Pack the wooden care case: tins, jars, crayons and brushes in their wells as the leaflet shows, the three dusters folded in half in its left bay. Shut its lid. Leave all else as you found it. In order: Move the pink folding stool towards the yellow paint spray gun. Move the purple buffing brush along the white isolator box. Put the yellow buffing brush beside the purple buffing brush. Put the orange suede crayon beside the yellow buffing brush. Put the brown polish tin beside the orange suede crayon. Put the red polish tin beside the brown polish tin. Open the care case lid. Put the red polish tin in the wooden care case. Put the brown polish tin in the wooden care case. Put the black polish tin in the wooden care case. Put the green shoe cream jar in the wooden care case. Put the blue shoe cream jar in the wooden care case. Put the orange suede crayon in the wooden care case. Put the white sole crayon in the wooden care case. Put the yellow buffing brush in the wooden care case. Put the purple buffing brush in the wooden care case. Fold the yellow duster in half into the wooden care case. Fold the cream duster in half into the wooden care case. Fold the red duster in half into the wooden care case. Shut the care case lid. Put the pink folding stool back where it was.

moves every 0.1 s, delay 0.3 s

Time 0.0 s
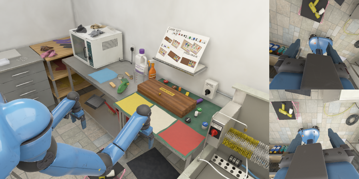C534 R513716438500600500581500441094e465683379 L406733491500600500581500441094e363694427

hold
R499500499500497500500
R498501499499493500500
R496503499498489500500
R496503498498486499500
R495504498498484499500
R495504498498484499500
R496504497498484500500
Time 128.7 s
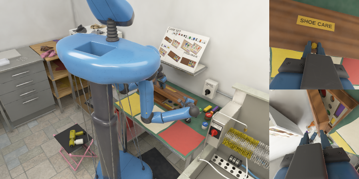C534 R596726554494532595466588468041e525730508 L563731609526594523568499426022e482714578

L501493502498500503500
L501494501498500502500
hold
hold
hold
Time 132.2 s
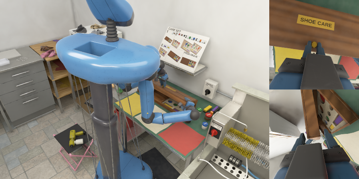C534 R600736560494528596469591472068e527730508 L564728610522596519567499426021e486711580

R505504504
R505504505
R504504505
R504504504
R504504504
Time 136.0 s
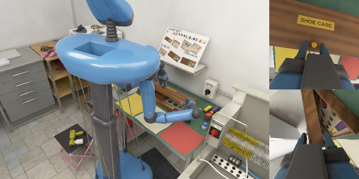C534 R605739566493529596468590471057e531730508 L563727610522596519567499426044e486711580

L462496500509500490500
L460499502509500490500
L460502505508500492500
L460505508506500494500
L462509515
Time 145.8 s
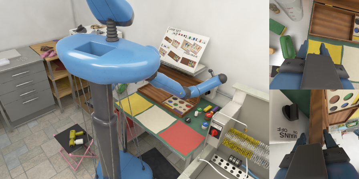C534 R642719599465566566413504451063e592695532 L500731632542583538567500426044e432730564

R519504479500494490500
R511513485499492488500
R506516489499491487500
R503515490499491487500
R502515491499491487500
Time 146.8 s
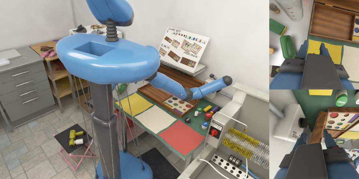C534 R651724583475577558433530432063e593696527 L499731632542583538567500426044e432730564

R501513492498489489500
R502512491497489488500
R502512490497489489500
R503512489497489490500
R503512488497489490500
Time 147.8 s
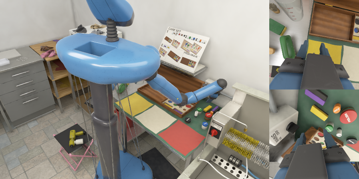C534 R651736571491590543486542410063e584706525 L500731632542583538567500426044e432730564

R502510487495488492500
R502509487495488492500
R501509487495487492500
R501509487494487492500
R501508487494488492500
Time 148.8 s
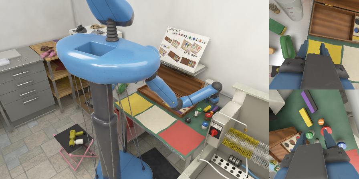C534 R650743557506596526539522411063e576713522 L500731632542583538567500426044e432730564

R500507486493487494500
R501510487493488494500
R502522493495492497500
R503533499498497499500
R504533502
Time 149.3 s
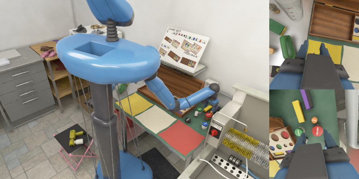C534 R649746549512598516562505422063e571716520 L500731632542583538567500426044e432730564

R504526502
R503514501
hold
hold
hold
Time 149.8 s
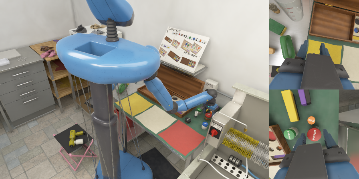C534 R650759548515598513568500426063e568718520 L500731632542583538567500426044e432730564

hold
hold
hold
R501502501
hold
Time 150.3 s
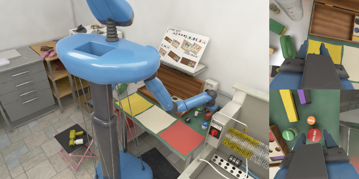C534 R650760548515598513568500426063e568718520 L499731632542583538567500426044e432730564

hold
hold
R502502500500500500494
hold
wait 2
R502503501500500500494
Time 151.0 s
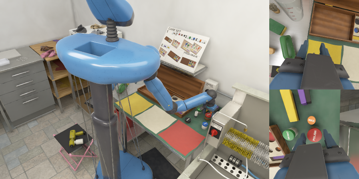C534 R650760548515598513568500426063e567718520 L500731632542583538567500426044e432730564

hold
R502502500500500501494
R502502500
R502502501500500500500
hold
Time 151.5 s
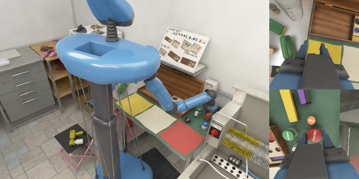C534 R650760548515598513568500426051e567718520 L500731632542583538567500426044e432730564

R502502500500500500494
R502502500
hold
hold
R502493501
R501483502
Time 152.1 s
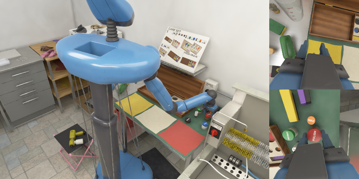C534 R650760548515598513568500426049e568718520 L500731632542583538567500426044e432730564

R497478507
R491480514
R486488522
R482498527
R480502529
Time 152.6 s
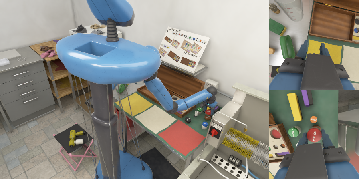C534 R648752550515598513568500426049e568718520 L500731632542583538567500426044e432730564

R480503530
R480502530
R480502530
R480502530
R480502530
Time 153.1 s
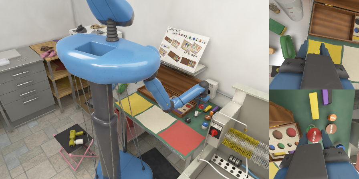C534 R636750566515598513568500426049e561720526 L500731632542583538567500426044e432730564

R480504529
R481509527
R484516523
R488521516
R494520509
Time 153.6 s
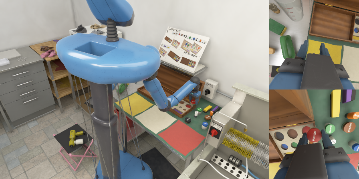C534 R624751582515598513568500426049e556721531 L500731632542583538567500426044e432730564

R499518504
R501511501
R501505500
hold
hold
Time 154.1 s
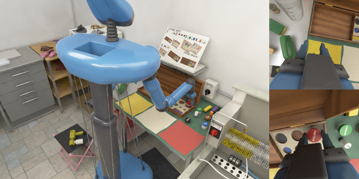C534 R620760587514598513568500426049e553722531 L500731632542583538567500426044e432730564

R501502500
R500503499
R499504498
R499504498
R500504499
R501504500
R501504500
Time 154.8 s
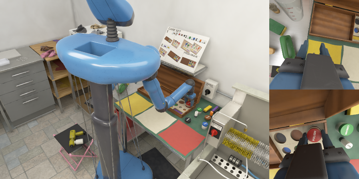C534 R619761586515598513568500426049e551723530 L500731632542583538567500426044e432730564

R501504500
R501504500
R501504500
R501504501
R502504501
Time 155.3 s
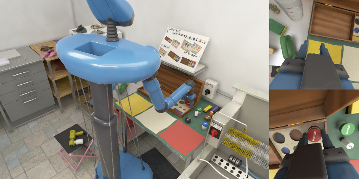C534 R619762586515598513568500426049e551723529 L500731632542583538567500426044e432730564

R502505501
R502506500
R502502500
hold
hold
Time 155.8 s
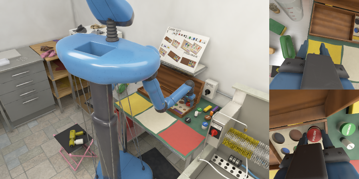C534 R619762586515598513568500426049e551723529 L499731632542583538567500426044e432730564

hold
hold
hold
R501502501
hold
L502501500
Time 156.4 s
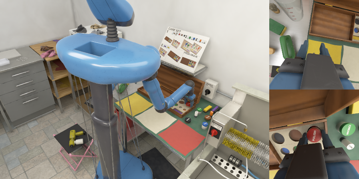C534 R619762585515598513568500426049e551723529 L500731632542583538567500426044e432730564

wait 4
R502501501
R503502501
R502503501
R502503501
R502504501
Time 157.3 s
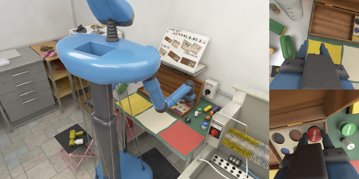C534 R619762586515598513568500426049e551723530 L500731632542583538567500426044e432730564

hold
R501504500
R501505500
R501505500
R501504500
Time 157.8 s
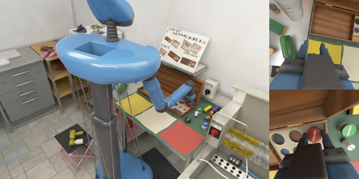C534 R619763586515598513568500426049e551723530 L500731632542583538567500426044e432730564

R501504500
hold
R501504500
hold
hold
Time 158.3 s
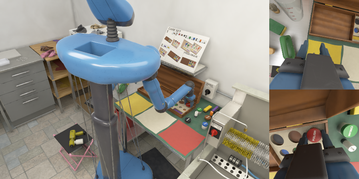C534 R619764586515598513568500426049e551723529 L500731632542583538567500426044e432730564

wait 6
R502502500500500500500
hold
hold
hold
R502502501500500500510
R502502501500500500505
hold
hold
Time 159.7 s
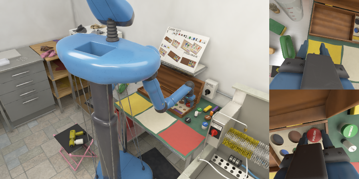C534 R619764586515598514568500426049e551723529 L500731632542583538567500426044e432730564

hold
hold
R501502500
hold
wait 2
R501498500499500501500
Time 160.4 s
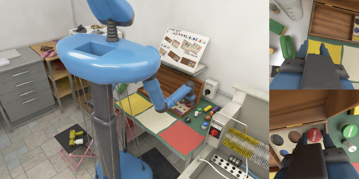C534 R619764586515598514568500426054e551723529 L500731632542583538567500426044e432730564

R501494500
R501492501499500501500
R501492501
R501495500
hold
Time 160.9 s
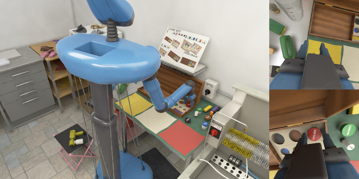C534 R619762586514598513568500426054e552723530 L500731632542583538567500426044e432730564

hold
R502502501
R502500501500500500510
R503491500
R505483497
R513485486
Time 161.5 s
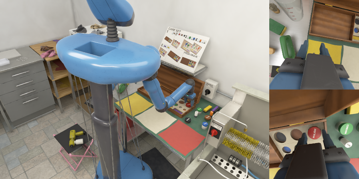C534 R619760586514598513568500426054e552723530 L500731632542583538567500426044e432730564

R522492474500500501500
R527498468
R528501467
R528502467
R528501467
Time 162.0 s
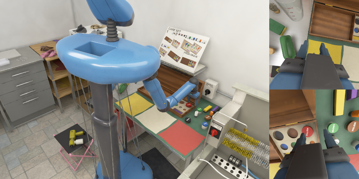C534 R625753578514598513568500426064e555722529 L499731632542583538567500426044e432730564

R527501467
R527502468
R527508469
R526515471
R520523479
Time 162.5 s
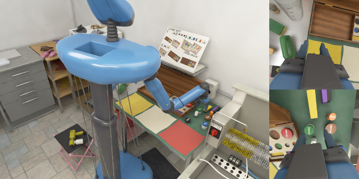C534 R640753559514598513568500426064e562720524 L500731632542583538567500426044e432730564

R512528488
R506527495
R502521499
R501513500
hold
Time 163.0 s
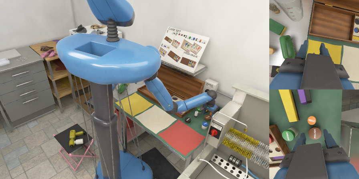C534 R650763548513598513568500426064e568718520 L500731632542583538567500426044e432730564

hold
hold
R502502501500500500494
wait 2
R501502500500500500494
hold
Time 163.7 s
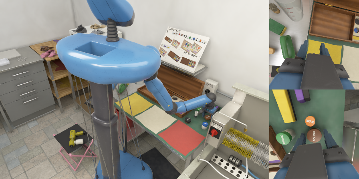C534 R650767548514598513568500426064e567719520 L500731632542583538567500426044e432730564

R502502500500500500494
hold
R502502501500500500494
hold
hold
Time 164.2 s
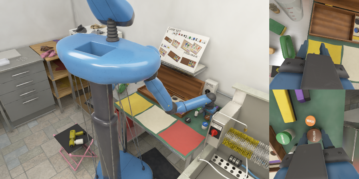C534 R650767548514598513568500426049e567719520 L500731632542583538567500426044e432730564

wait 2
R502491500
R502479501
R502470501
R499466504
R490475514
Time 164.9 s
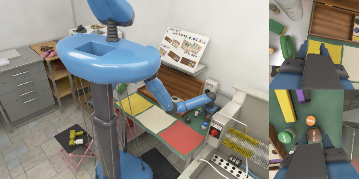C534 R650762548514598513568500426048e567718520 L500731632542583538567500426044e432730564

R481489525
R477499531
R476502533
R476502533
R476502532
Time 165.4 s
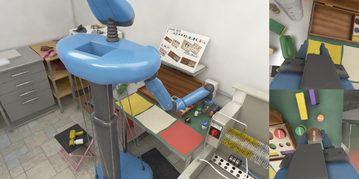C534 R643751555515598513568500426048e566719522 L500731632542583538567500426044e432730564

R476502532
R476502532
R475502532500500501500
R476501532
R476501533
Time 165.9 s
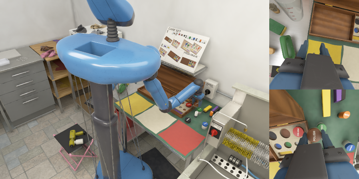C534 R627751575514598513568500426048e557722528 L500731632542583538567500426044e432730564

R476502533
R476503532
R477505531
R483514524
R490523515
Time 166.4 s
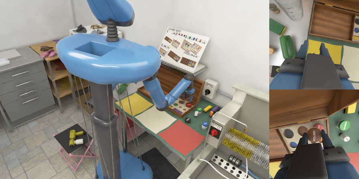C534 R614751591514598512568500426048e553722533 L500731632542583538567500426044e432730564

R496525507
R499521503
R501512501
hold
hold
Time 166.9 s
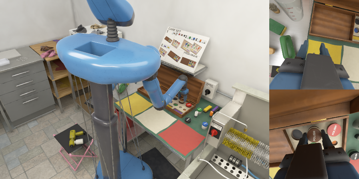C534 R607760600514598513568500426048e549722535 L500731632542583538567500426044e432730564

R501501500
hold
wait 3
R501503501
R501504501
R501504500
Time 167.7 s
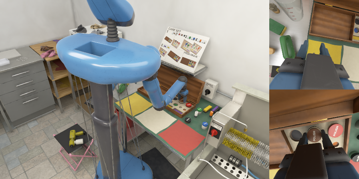C534 R607761600514598513568500426048e548723535 L500731632542583538567500426044e432730564

R501504500
hold
R501503500
R502504500
R502504501
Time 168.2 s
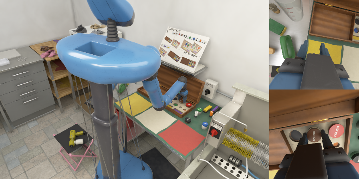C534 R607763600514598513568500426048e548723534 L500731632542583538567500426044e432730564

R501503501
R501503501
R501504500
R502504500
R502504500
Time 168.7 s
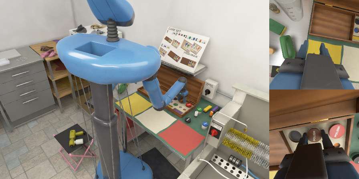C534 R607764600514598513568500426048e548723534 L500731632542583538567500426044e432730564

hold
R501503501
R501503501
hold
hold
R501503500500500500510
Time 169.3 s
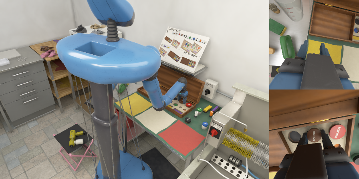C534 R607765600514598513568500426048e548723534 L500731632542583538567500426044e432730564

hold
hold
hold
hold
hold
hold
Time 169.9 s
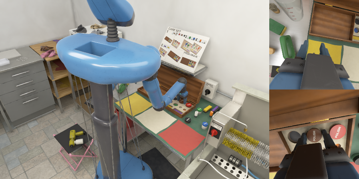C534 R607765600514598513568500426058e547723534 L500731632542583538567500426044e432730564

hold
R502492501500500500506
R502482499
R502479490
R502482480
R501490470
R502498464
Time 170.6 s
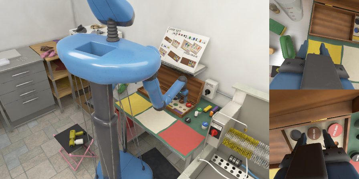C534 R607759599514598513568500426058e548723534 L500731632542583538567500426044e432730564

R502501461
R502502461
R502502461
R502502462
R502502462
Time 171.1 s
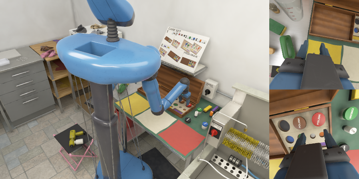C534 R607755581514598513568500426064e544726526 L500731632542583538567500426044e432730564

R502502461
R502502461500500500500
R502502461
R502503462
R501507465
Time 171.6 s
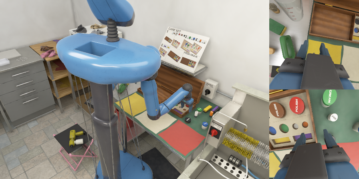C534 R607755559514598514568500426064e537729516 L500731632542583538567500426044e432730564

R501516475
R502525486
R502526495
R502520499
R501511500
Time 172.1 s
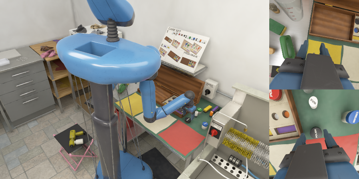C534 R608761541514598514568500426064e529730510 L500731632542583538567500426044e432730564

R501505500
hold
hold
hold
hold
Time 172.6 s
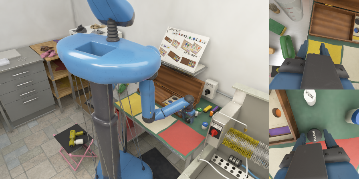C534 R608767540514598513568500426064e527730509 L500731632542583538567500426044e432730564

R501501500500500500494
hold
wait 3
R502502501500500500494
hold
R502501500500500500494
